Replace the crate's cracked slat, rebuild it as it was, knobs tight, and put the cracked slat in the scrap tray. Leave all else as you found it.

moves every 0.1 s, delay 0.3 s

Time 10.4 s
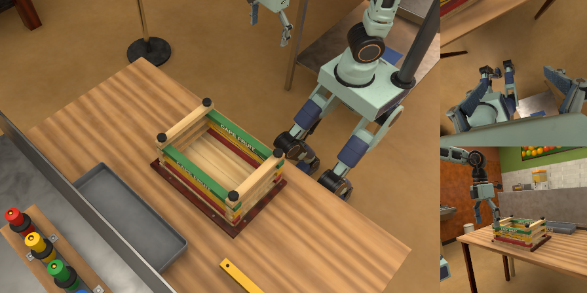C555 R539725528501600500437500578138e625637521

hold
R500498500
R500493500e500493500
R500485500e500484500
R500479500e500479500
R500475500e501479500
R500475500e501480500
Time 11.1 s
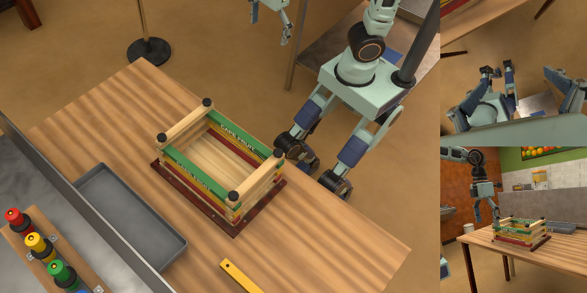C555 R539722528500600500437500578138e625634521

R500478500e500480500
R500481500e499480500
R500481500e499479500
R500479500e500479500
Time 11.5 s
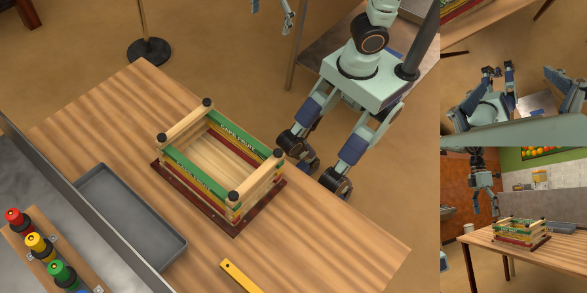C555 R539711528500600500437500578138e626625521

R500479500e500479500
R500480500e500479500
R500480500e500479500
R500480500e500479500
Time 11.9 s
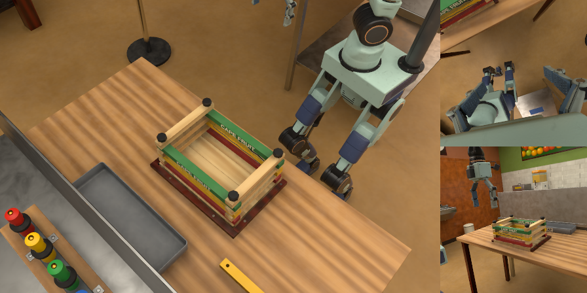C555 R539702528500600500437500578138e626616521

R500483500e499479500
R500489500e499482500
hold
hold
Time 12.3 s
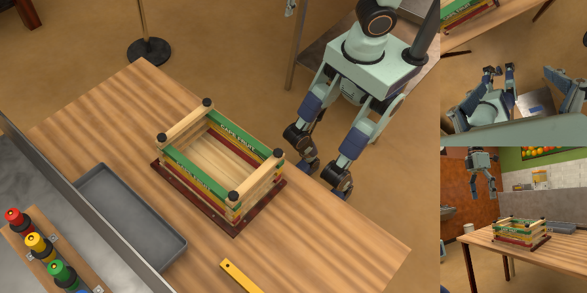C555 R539694528500600500437500578138e625607521

hold
hold
hold
B501500500
